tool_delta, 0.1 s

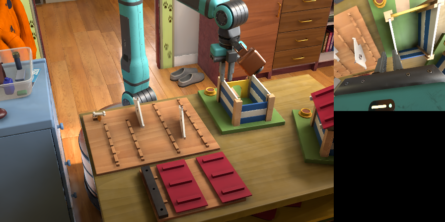R 198 666 1188, 0 100 0, 98 0 22, 17. Camera 839, 0 56 83, 100 1 0

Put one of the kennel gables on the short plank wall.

R486445492500500506500
